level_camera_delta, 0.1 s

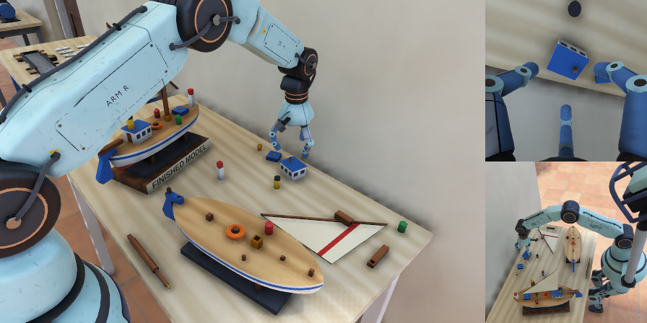R 146 508 820, 7 99 8, -45 -4 89, 80, tips 0 -48 146, 41 24 146, -42 24 146. Base. Camera 614, -1 57 82, 100 1 0

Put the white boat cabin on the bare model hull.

R500524501491492506501t500500500i500500500m500500500
